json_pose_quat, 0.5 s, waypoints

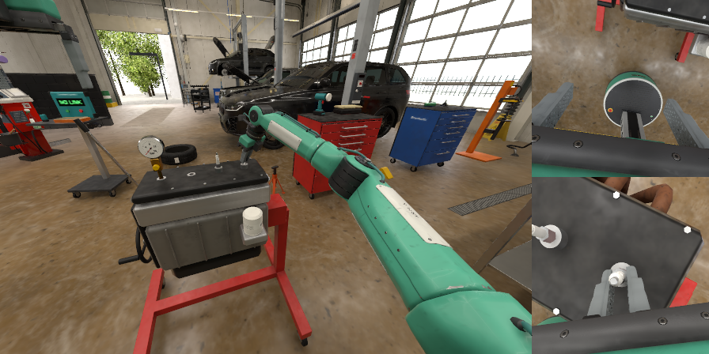R 846 -169 44, 34 27 -90, 60 -80 -1, 16. L 615 235 336, 0 0 -100, 0 -100 0, 110. Camera 144 -29 335, 84 -28 -47, -32 -95 0
{"right": {"position": [0.846, -0.169, 0.044], "rotation": [0.076, -0.924, -0.309, -0.212], "gripper": 0.016}, "left": {"position": [0.615, 0.235, 0.336], "rotation": [0.000, 1.000, 0.000, -0.001], "gripper": 0.110}}

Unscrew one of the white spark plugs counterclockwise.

{"right": {"position": [0.848, -0.171, 0.044], "rotation": [0.123, -0.819, -0.528, -0.190], "gripper": 0.000}, "left": {"position": [0.614, 0.236, 0.336], "rotation": [-0.001, 1.000, 0.000, -0.001]}}
